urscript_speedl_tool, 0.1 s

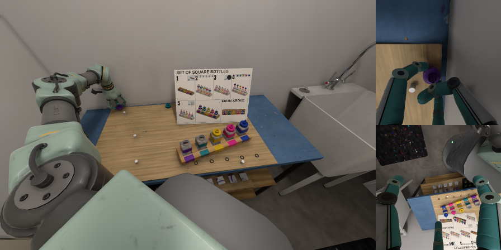R 328 120 2, 0 100 0, -84 0 54, 142, tips 0 -82 147, 71 41 147, -71 41 147. L -458 512 657, -12 97 21, -62 -24 75, 41, tips 0 -28 102, 28 -15 148, -23 -12 146. Base. Head 32 47. Camera 559, 0 73 68, 100 0 0

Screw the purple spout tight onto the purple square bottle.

speedl(in_tool([0.004, -0.004, 0.000, 0.00, 0.00, 0.00]), a=5) # right
rq_move(0) # right
set_thumb([0.000, 0.000, 0.000]) # right
set_index([0.000, 0.000, 0.000]) # right
set_middle([0.000, 0.000, 0.000]) # right
speedl(in_tool([-0.031, -0.063, -0.155, -0.04, 0.11, 0.12]), a=5) # left
rq_move(188) # left
set_thumb([0.000, 0.000, 0.000]) # left
set_index([0.000, 0.000, 0.000]) # left
set_middle([-0.010, -0.001, 0.001]) # left
set_base([0.000, 0.000, 0.00])
set_head([0.00, 0.00])
